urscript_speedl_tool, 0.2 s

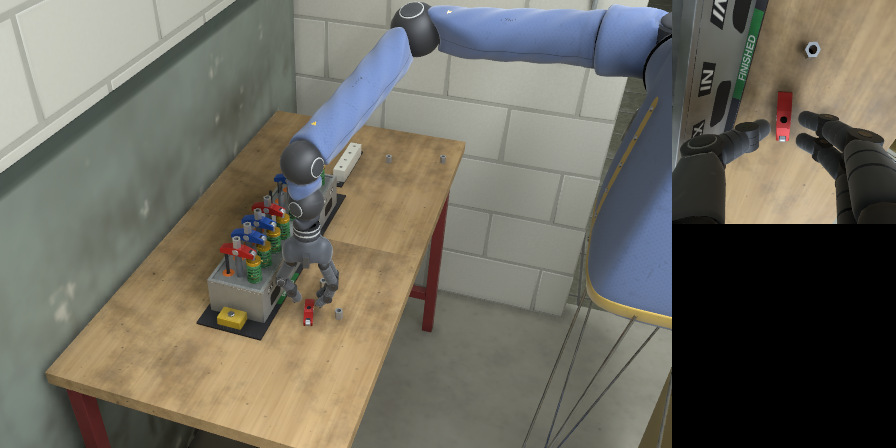R -59 1105 1212, 0 100 -1, 100 0 -3, 32, tips 0 -28 176, 15 27 178, -15 26 178. Base. Camera 1162, 0 60 80, 100 0 0

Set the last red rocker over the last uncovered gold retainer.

speedl(in_tool([-0.002, -0.001, 0.110, 0.00, 0.00, 0.00]), a=5)
rq_move(201)
set_thumb([0.000, 0.000, 0.000])
set_index([0.000, 0.000, 0.000])
set_middle([0.000, 0.000, 0.000])
set_base([0.000, 0.000, 0.00])
